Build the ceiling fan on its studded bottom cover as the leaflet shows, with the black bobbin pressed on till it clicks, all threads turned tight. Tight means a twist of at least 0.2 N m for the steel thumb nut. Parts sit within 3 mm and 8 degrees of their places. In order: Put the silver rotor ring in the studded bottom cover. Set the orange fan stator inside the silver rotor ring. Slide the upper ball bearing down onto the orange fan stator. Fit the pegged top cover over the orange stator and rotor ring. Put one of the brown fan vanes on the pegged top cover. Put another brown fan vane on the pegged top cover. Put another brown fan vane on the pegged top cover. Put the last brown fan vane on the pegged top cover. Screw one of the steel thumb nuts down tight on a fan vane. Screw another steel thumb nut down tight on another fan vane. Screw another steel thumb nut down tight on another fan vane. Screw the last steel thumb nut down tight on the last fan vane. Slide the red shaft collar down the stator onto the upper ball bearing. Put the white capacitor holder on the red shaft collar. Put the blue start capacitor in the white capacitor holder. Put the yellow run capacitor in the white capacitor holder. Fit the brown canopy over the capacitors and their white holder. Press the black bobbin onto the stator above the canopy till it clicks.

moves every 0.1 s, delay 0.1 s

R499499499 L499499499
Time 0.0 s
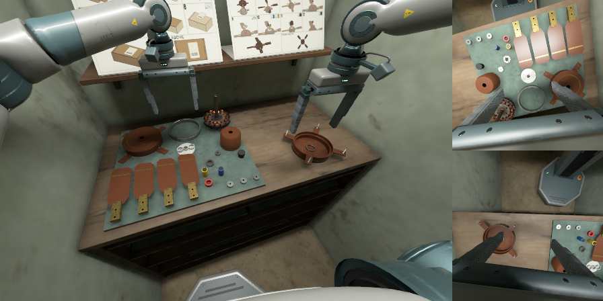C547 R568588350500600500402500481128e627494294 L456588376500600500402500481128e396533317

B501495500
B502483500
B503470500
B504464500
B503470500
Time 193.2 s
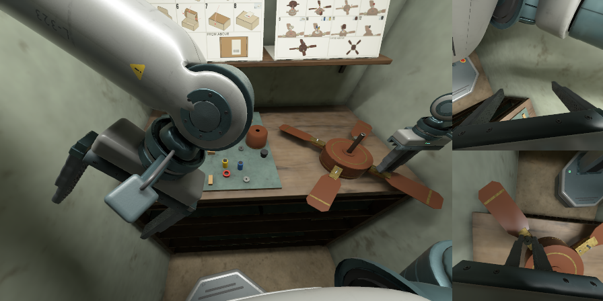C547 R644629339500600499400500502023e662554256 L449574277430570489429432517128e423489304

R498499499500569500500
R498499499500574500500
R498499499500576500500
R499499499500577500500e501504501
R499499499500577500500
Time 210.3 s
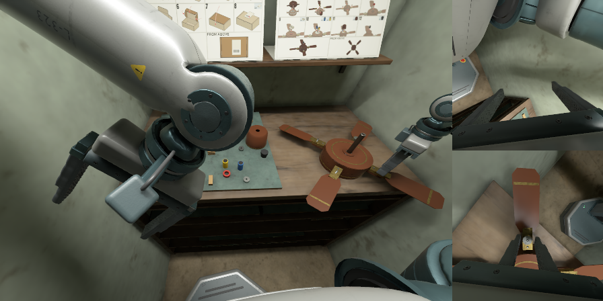C547 R645629339500600499420499441038e663553256 L449574277430570489429432517128e423489304

R499498499500466500500
R499498499500444500500
R499499499500431500500e501504501
R499499499501426500500
R499499499501425500500
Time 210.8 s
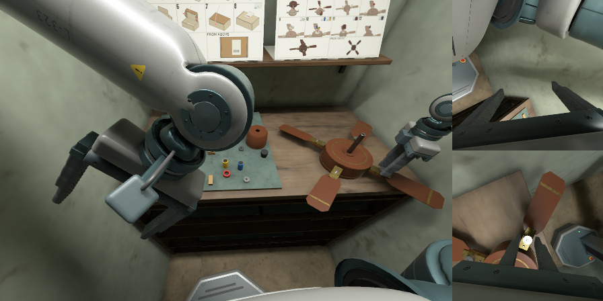C547 R644629339500600499463499407038e663553256 L449574277430570489429432517128e423489304

R500499499501424500500
R499498499500424500500
R499498499500424500500
R499498499500424500500
R499499499500424500500
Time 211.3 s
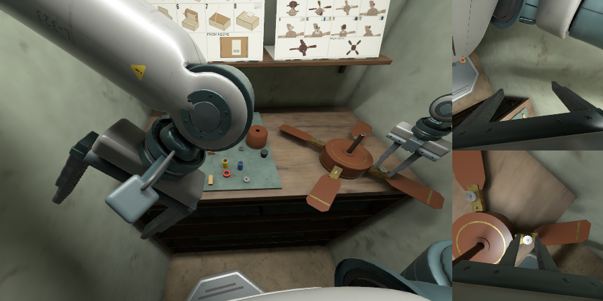C547 R644629339500600500561500421038e663553256 L449574277430570489429432517128e423489304

R499499499501423500500e500501501
R499499499501423500500
R500498499501424500500
R500498499500424500500
R499498499500424500500e501504501
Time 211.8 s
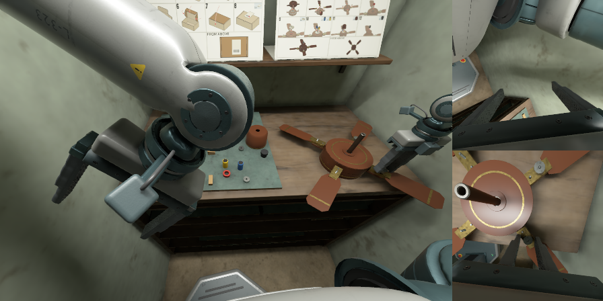C547 R644629339500600500600500502038e663553256 L449574277430570489429432517128e423489304

R499499498500424500500
R499499499500424500500
R499498499500424500500
R499498499500424500500
R499498499500423500500
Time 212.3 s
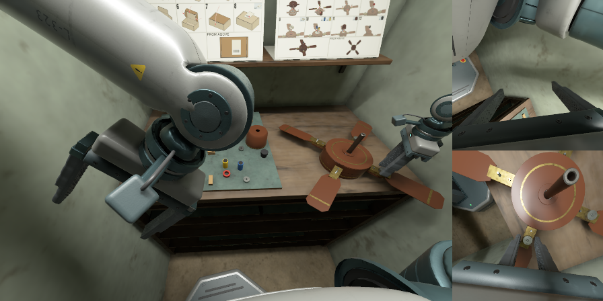C547 R644629339500600500541500591038e663554256 L449574277430570489429432517128e423489304

R499499499500423500500
R499499498500424500500
R499499498500424500500e500502503
R499498498500424500500
R499498499500424500500
